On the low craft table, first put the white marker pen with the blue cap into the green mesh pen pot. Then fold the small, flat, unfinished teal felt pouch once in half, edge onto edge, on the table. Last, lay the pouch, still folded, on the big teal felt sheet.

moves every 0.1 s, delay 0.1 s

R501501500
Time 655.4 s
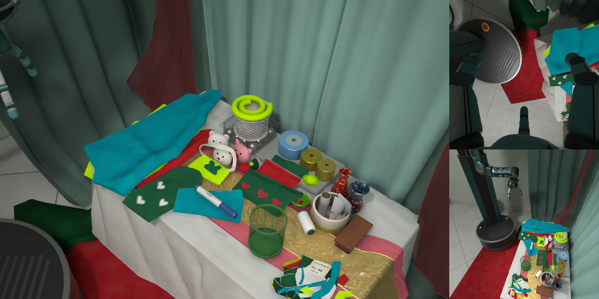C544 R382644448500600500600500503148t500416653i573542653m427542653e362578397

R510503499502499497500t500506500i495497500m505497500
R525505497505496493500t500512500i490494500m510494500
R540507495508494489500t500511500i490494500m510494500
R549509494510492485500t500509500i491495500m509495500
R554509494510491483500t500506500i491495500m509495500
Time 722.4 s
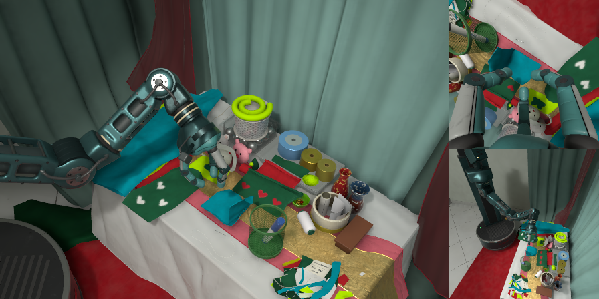C544 R493693430521595478432530567036t500467652i520512653m480511652e419674425

R530500477502506502500
R525501481502504501500
R515502490501503500500
R506502497500501500500
hold
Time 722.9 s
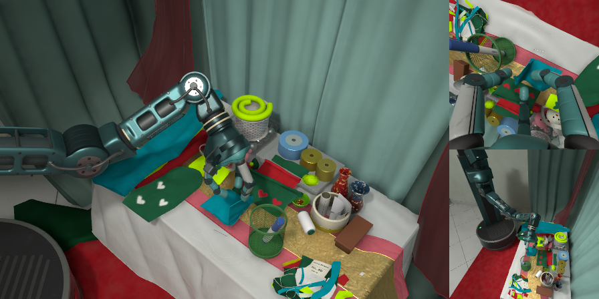C544 R506691419516597480439526575036t500467652i520512653m480512652e429662420

hold
R501509500
R501516500
R501520500
R501520500
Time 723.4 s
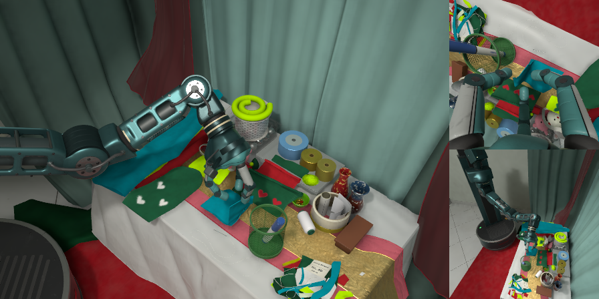C544 R506694419516597480439526574036t500467652i520512653m480512652e428663420

R501520500
R502518501
R502512501
hold
R501502500
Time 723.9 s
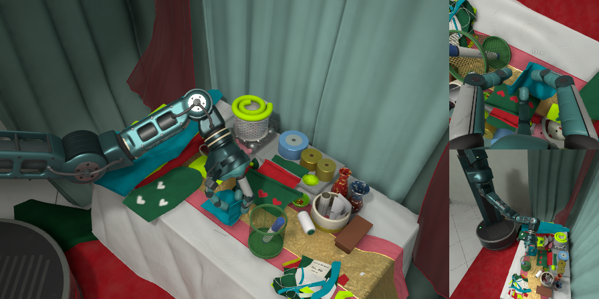C544 R506702420516597480438526574036t500467652i520512653m480512652e427666420

hold
Rt500510500i492495500m509495500
Rt500511503i491495500
Rt500511502i492495500m508495500
Rt500514499
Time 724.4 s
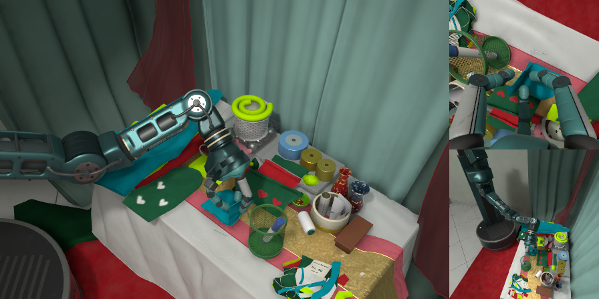C544 R506702420516597480439526574023t500474653i515509653m485508653e427666420

Rt500512498
Rt500509498
hold
hold
hold
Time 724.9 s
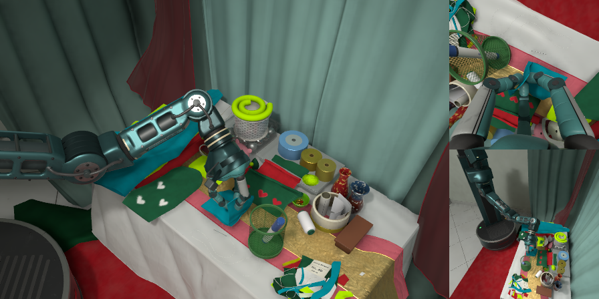C544 R506702420516597480439526574007t500489653i511506653m489506653e427666420

hold
Rt500508497i498499500m502499500
hold
hold
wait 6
R499492503498498498500
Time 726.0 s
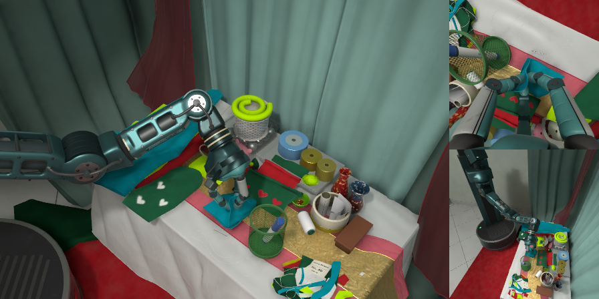C544 R506702420516597480439526574005t500493652i511506654m489506653e427666420

R496481505495495495500
R493475507493493493500
R493476507492493492500
R494481507492491491500
R496486506492490490500
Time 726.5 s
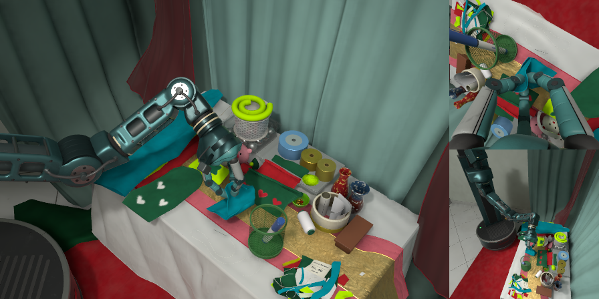C544 R504692422527592473435538566005t500493652i511506654m489506653e423672422

R497491505492489490500
R497495504492489489500
R497497504493489489500
R497497504493489489500
R498497504493488489500
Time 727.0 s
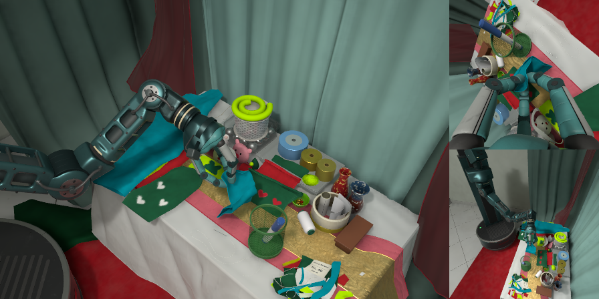C544 R502686424550581469434559546005t500493652i511506654m489506653e413684422

R498497504493488489500
R498497503494490490500
R498498503494491491500
hold
R500502501499498498500
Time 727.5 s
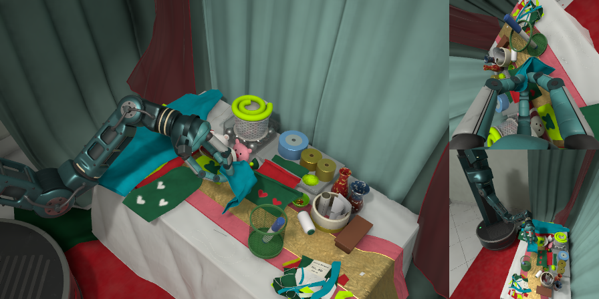C544 R501683426570566471439575525005t500493652i511506654m489506653e403694418

hold
hold
hold
hold
R505509498500500499500
R508516497499500498500
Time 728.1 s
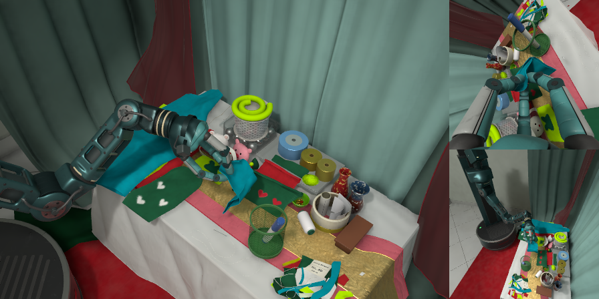C544 R501683427571564472440577524005t500493652i511506654m489506653e402695418

R509520497499500498500
R507519498499500497500
R503518499499500497500
R499517501499500497500
R494513503499500498500
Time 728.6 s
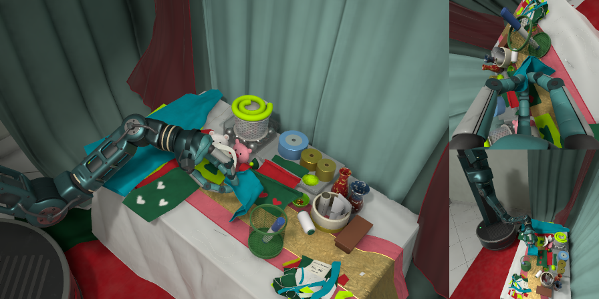C544 R504692425574560471444580522005t500493652i511506654m489506653e400697415

R489509504499500498500
R485507505
R484506506500500499500
R484507506500500499500
R484509506499500499500
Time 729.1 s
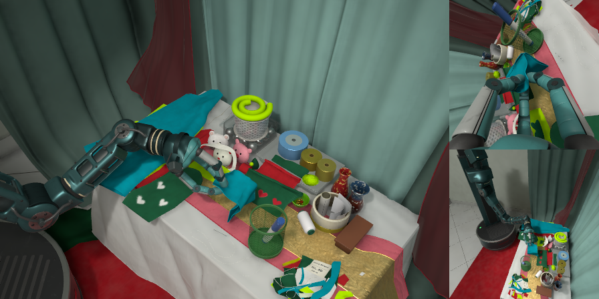C544 R497696428576558470447582521005t500493652i511506654m489506653e394701415

R484510506499500499500
R485509505
R491506503
hold
hold
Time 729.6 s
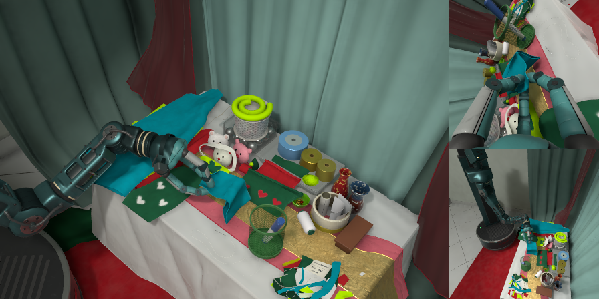C544 R490699430577556470448583521005t500493652i511506654m489506653e388704414

R501502500
R500503501
R494507503
R487511505
R484513505
R484514505
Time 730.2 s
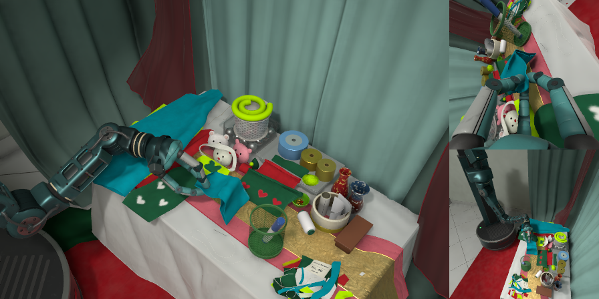C544 R487701432577556470448583520005t500493652i511506654m489506653e386705413

R485515505
R486516505500500501500
R487517505501501502500
R488517505501501503500
R490517504501500504500
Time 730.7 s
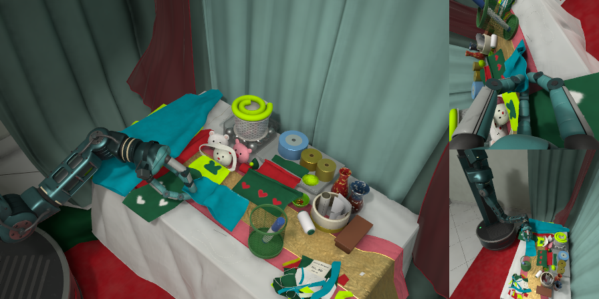C544 R479709435576558470447582522005t500493652i511506654m489506653e380707412

R492515503502500504500
R496510502501500503500
hold
hold
hold
Rt500490499i501501499m498501499
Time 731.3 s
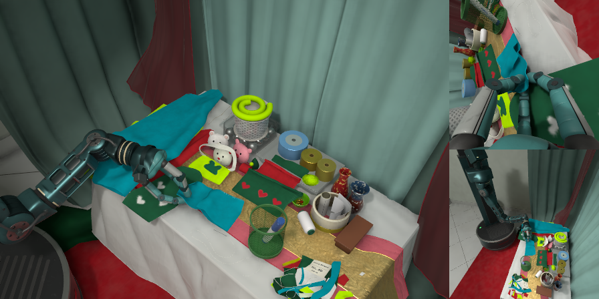C544 R476714436573561471443579522005t500493652i511506654m489506653e378708412

Rt500488500
Rt500484502
Rt500479504
Rt500478503
Rt500479501
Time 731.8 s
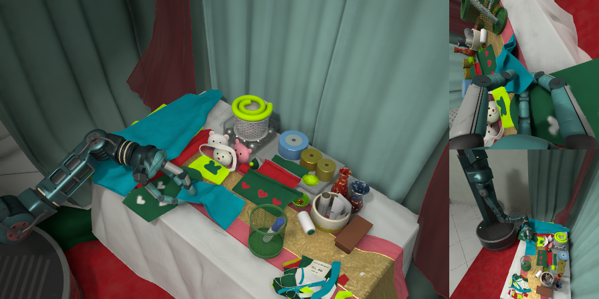C544 R476714436573561471443579522022t500471654i512507653m488507652e378708412

Rt500480499
Rt500480498
Rt500484498
hold
hold
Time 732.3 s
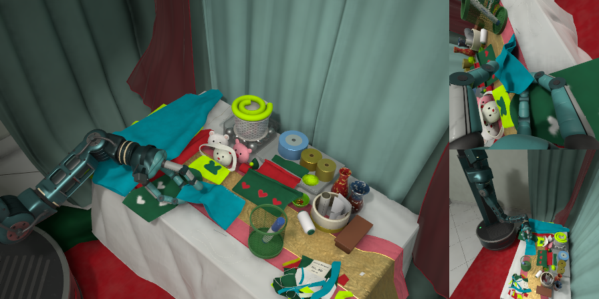C544 R476714436573561471443579522042t500441653i512507653m488507652e378708412

R495501502502500505500
R490501503504500510500
R487498504505500514500
R487496504506500516500
R490491504507500517500
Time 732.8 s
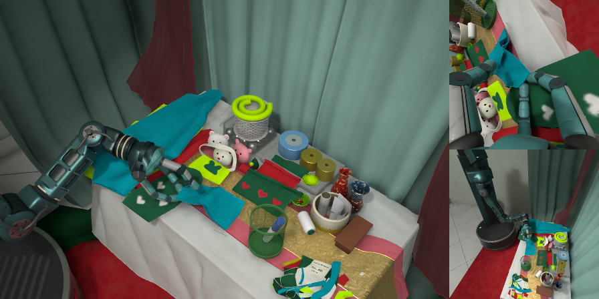C544 R471713437563573475432568527043t500439653i512507653m488507652e379707413

R494486502506500517500
R500482500506500517500
R506480498506500517500
R512481496507500517500
R517483495507500517500
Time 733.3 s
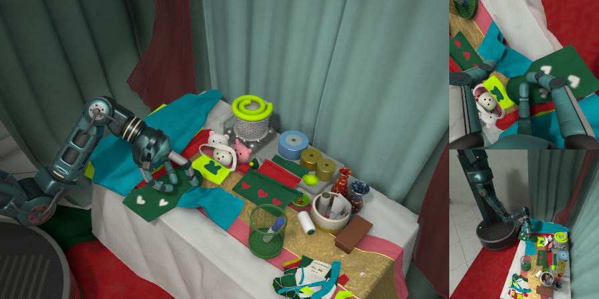C544 R470704438538591485415541533043t500439653i512507653m488507652e391701419

R523486493506500517500
R527488491506500517500
R526490491506500515500
R521492493505500512500
R512496496
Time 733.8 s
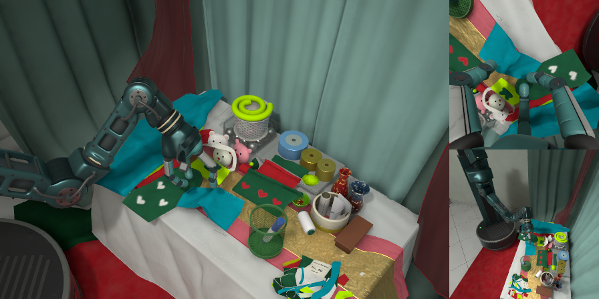C544 R480697434510599496407511536043t500439653i512507653m488507652e412686420

R505500498501500502500
hold
hold
Rt500505500
hold
hold
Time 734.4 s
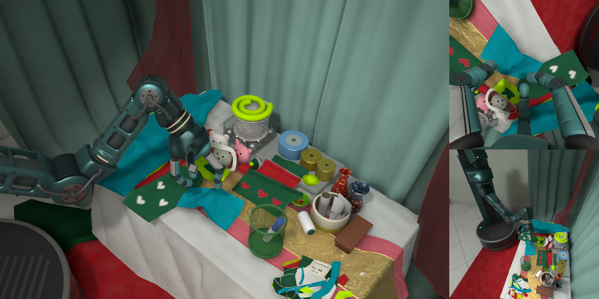C544 R482697433506600498407506537043t500440653i512507653m488507652e416682419

hold
hold
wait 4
R505509500501503503500
R510516500503505507500
R514522499505507510500
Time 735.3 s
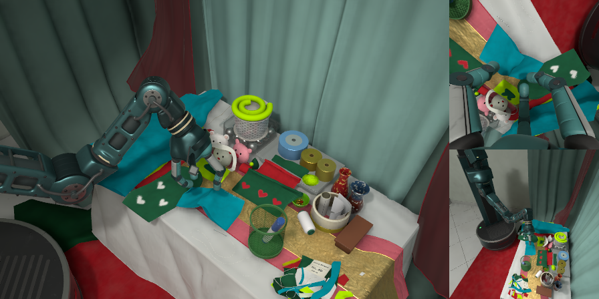C544 R483699433503600498408504539040t500444653i512507653m488507652e417681419

R515523499505508511500
R512523499504507509500
R509521500503505505500
R504518500501503501500
R502516501499501498500
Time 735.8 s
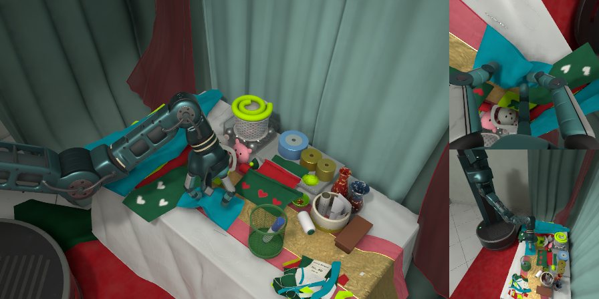C544 R488709433489599506414487549040t500444653i512507653m488507652e423675416

R500515501498500496500
R500514501497500494500
R500513500496500493500
R500512501497500494500
R500508501498500496500
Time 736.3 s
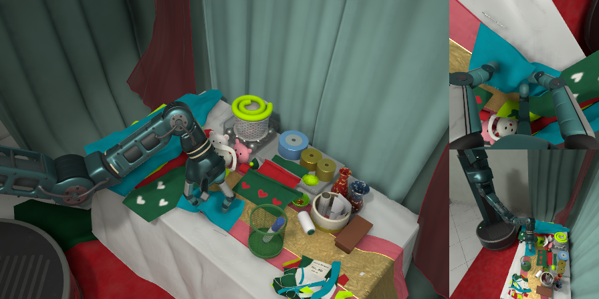C544 R488716433498600501413498550040t500444652i512507653m488507652e419680417

hold
hold
R500505500497500496500
R499504501494500491500
R498503501493499488500
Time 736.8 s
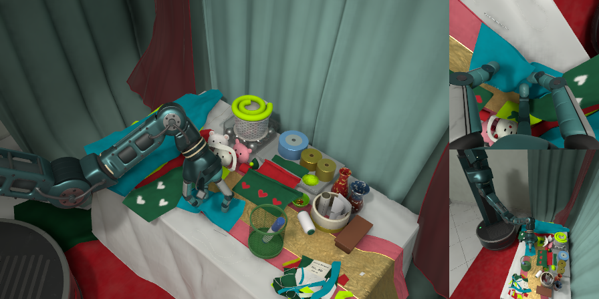C544 R488716433505600497413506550040t500444653i512507652m488507652e416683417

R499503501494500489500
R500503501496500493500
R500504500
hold
hold
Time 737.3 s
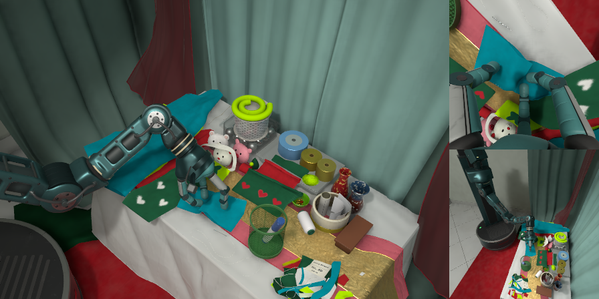C544 R488716433518598490415521548039t500444653i512507652m488507652e410689419

Rt500489500
hold
hold
hold
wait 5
R502504499503500505500
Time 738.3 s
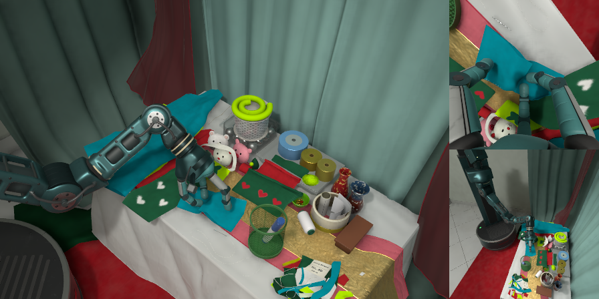C544 R488716433518598490415521548046t500433653i512507652m488507652e409689419

R503505499506500511500
R503506499507500513500
R503506499506500512500
R501505499504500508500
R500505500
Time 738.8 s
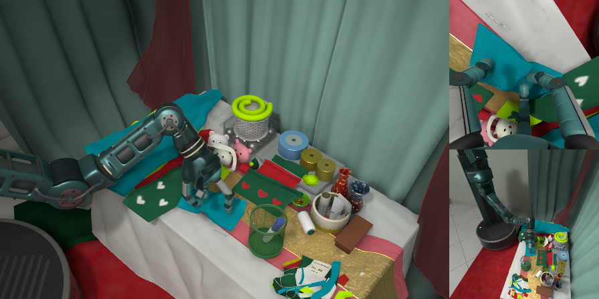C544 R488716433503600498413504549046t500433653i512507652m488507652e416683417

hold
hold
Rt500525500
hold
hold
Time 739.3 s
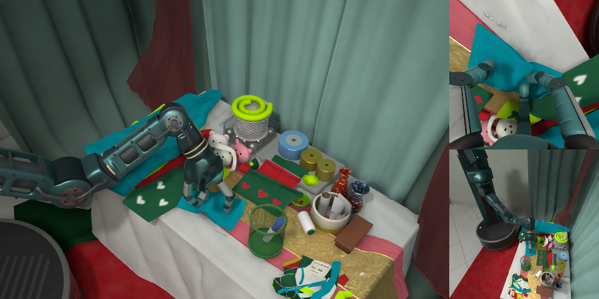C544 R488716433501600500413501549039t500444653i511507652m488507652e417682417

hold
hold
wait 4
Rt500518500
hold
Rt500518499
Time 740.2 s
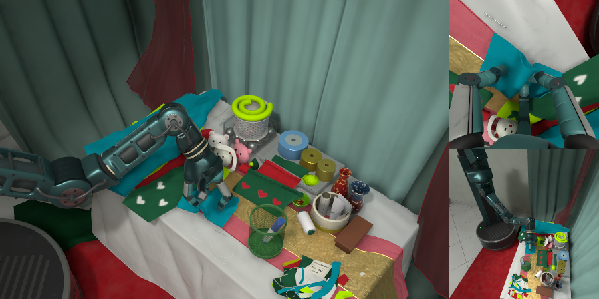C544 R489716433502600500413501549028t500462653i512507652m488507652e417682417

Rt500511499
hold
hold
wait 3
Rt500514500i497498500m504498500
hold
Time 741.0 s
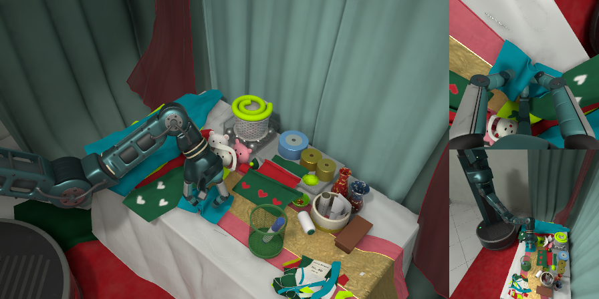C544 R489716433502600500413502549020t500474653i512507653m488507652e417682417

Rt500515499
Rt500514497
hold
Rt500509497
hold
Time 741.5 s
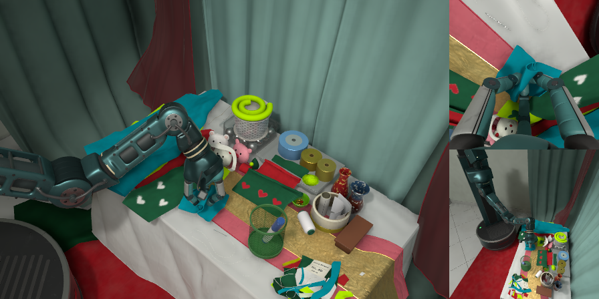C544 R489716433502600500413502549007t500488654i510506653m490506653e417682417

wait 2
R498507501497500497500
R498506502494500491500
R497505502493500488500
R497504501493500488500
R498504501495500493500
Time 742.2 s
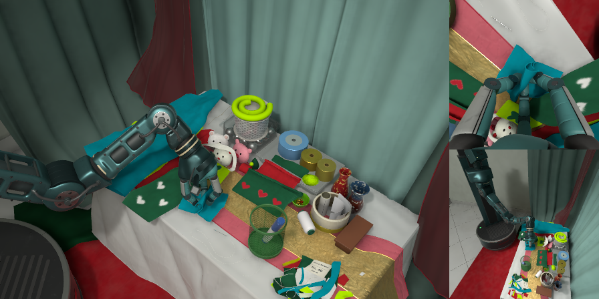C544 R488716433515599492414517549006t500489654i510506653m490506653e412687418

hold
R501504500500500500500
hold
Rt500493499i502501500m498501500
Rt500490498
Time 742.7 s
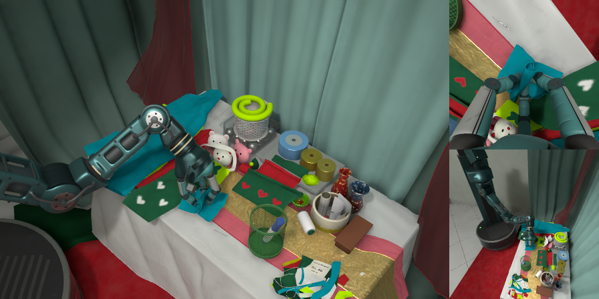C544 R488716433520597489415522548006t500489654i510506653m490506653e409689419

Rt500483502
Rt500473505
Rt500473504
Rt500472501
Rt500473498
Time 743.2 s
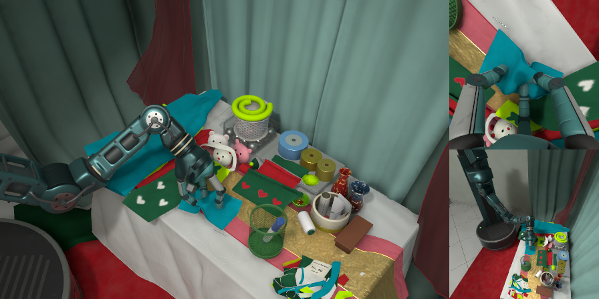C544 R488716433520597489415522548029t500455657i510506652m490506652e409689419

Rt500474496
Rt500480496
hold
hold
hold
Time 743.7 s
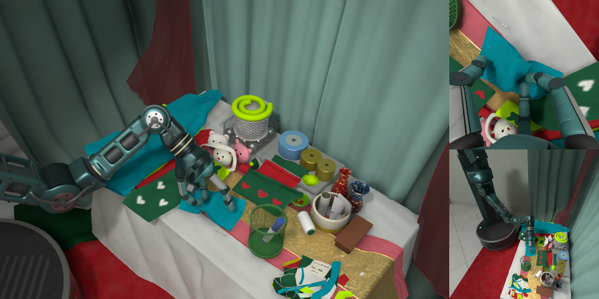C544 R488716433519597489415522548050t500423653i510506652m490506652e409689419

hold
hold
hold
hold
hold
Rt500494500
hold
Rt500494499
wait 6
R502504500503500506500
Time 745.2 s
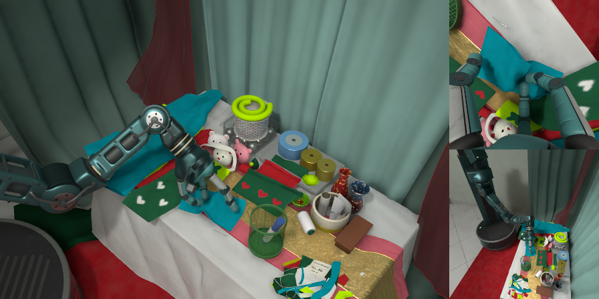C544 R488716433519597489415522548056t500416652i510506652m490506652e409689419

R503505499506500512500
R503505499508500514500
R502506499507500513500
R501505500505500509500
R500505500
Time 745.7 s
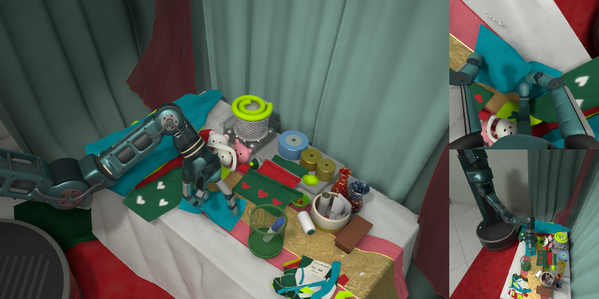C544 R488716433503600498413504549055t500416652i510506652m490506652e416683417

R500505500
hold
Rt500510501
Rt500514502
Rt500515502
Rt500516501
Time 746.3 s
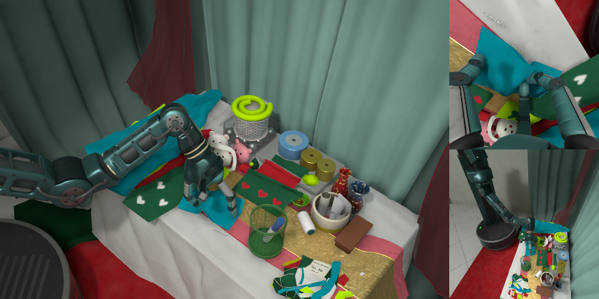C544 R488716433500600500413500550051t500422653i510506652m490506652e417682417

Rt500515500
Rt500513499
hold
hold
hold
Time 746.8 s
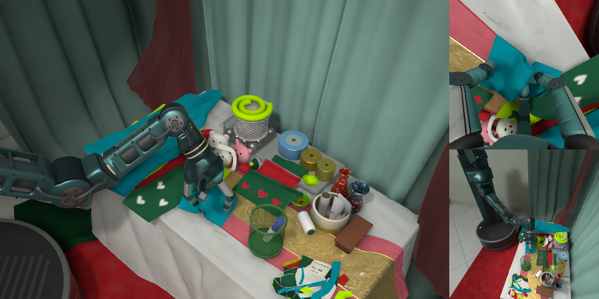C544 R488716433501600500413500549039t500440652i510506652m490506652e417682417

hold
Rt500523501
hold
Rt500521500
Rt500511499
hold
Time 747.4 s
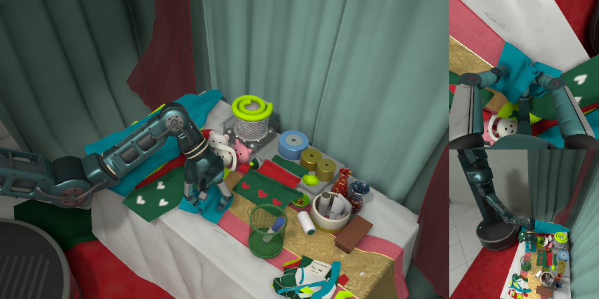C544 R489716433501600500413501550027t500460653i511506652m489506652e417682417

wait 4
Rt500514501i498499500m502499500
Rt500512502
Rt500513502
Rt500517499
Rt500519497
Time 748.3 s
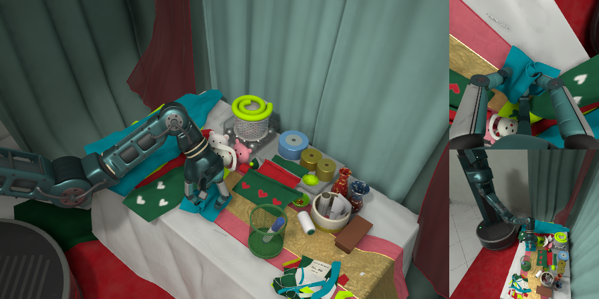C544 R489715433502600500413502550019t500469656i509505652m490506653e417682417

Rt500521495
Rt500518495
hold
hold
hold
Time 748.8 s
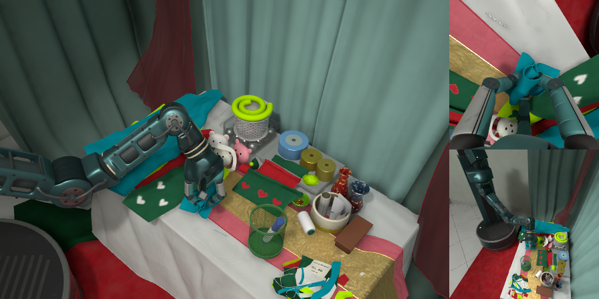C544 R489716433501600500413501549006t500488653i509505652m490506653e417682417

hold
R499505500
R499502500
R499500500
R500496500
R501487500
R502478500499500500500
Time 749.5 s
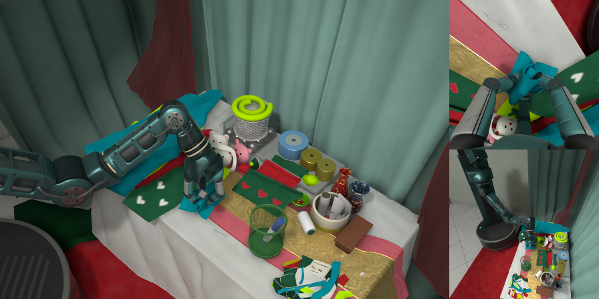C544 R488714433500600500413500549006t500488654i509505652m490506653e417682417

R504474500497500494500
R507476500493500488500
R510486499490500483500
R512495499489501481500
R512501499488501479500
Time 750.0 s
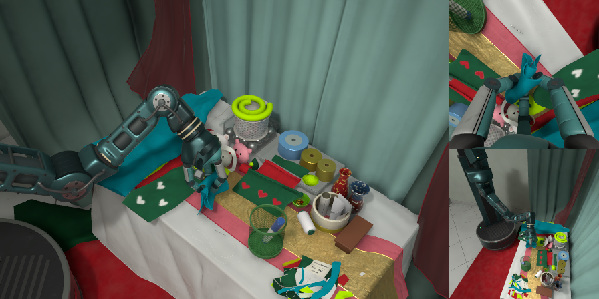C544 R492703432518598489415521548006t500489654i509505652m490506653e416681420

R513503498487500478500
R513505498487500478500
R513505498488501479500
R513506498488501479500
R513505498488500479500
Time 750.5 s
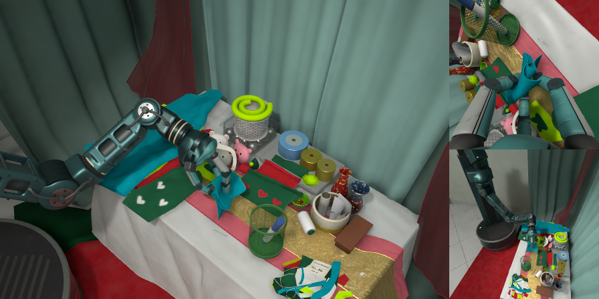C544 R499703431553579468432561540006t500489654i509505652m490506653e406690422

R512505499489500480500
R510505499491500483500
R506503499495500490500
hold
hold
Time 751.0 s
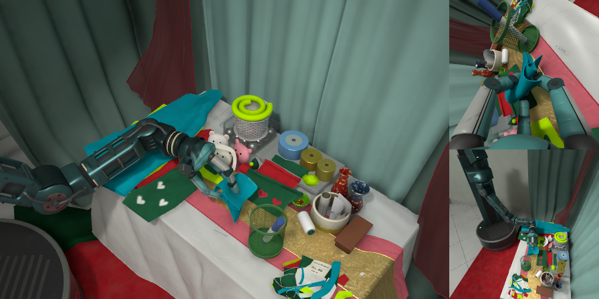C544 R504703430571556458452583529006t500489654i510505652m490506653e402693422

hold
hold
R500510500
R498516501
R495518502
R492515502
